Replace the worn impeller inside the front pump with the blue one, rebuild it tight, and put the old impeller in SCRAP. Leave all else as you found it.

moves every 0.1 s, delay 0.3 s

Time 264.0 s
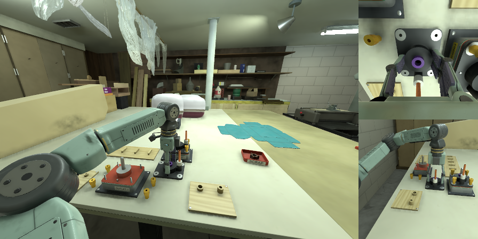C516 R486589361500600500515500599061e431549292

R497472498
R492473496
R486475495
R479477492
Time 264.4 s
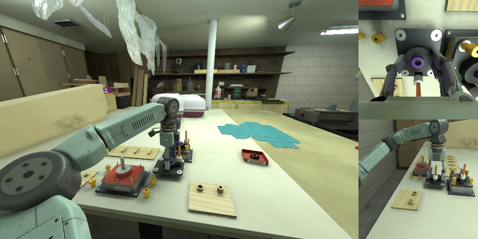C516 R486582361500600500515500599061e433547292

R474479490
R471480489
R470481489
R470482489
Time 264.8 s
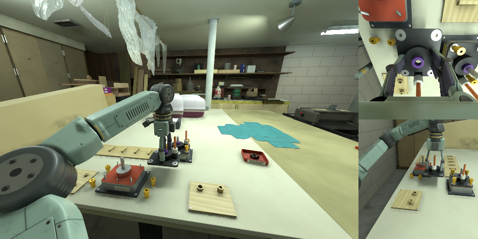C516 R480571358500600500515500599061e433543288

R470484488
R468489487
R466495487
R465499487
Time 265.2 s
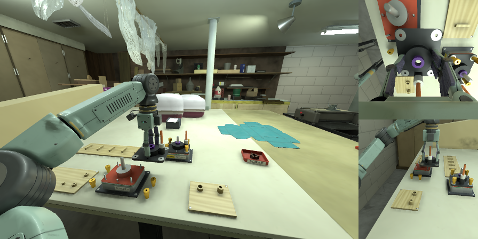C516 R467563353500600500515500599061e429541281

R466500487e489501481
R472499490e493498483
R480499492e496498488
R489500496
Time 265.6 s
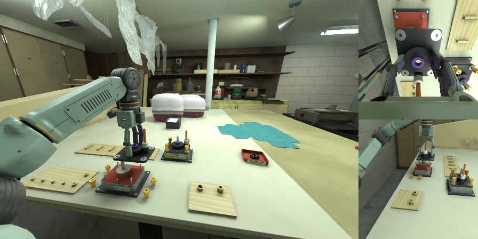C516 R452560348500600500515500599061e424541273

hold
R500499500
hold
hold
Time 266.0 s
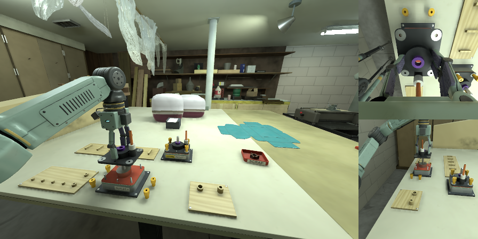C516 R443560344500600500515500599061e422541267

hold
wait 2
R500506500
R500512500
R500514500
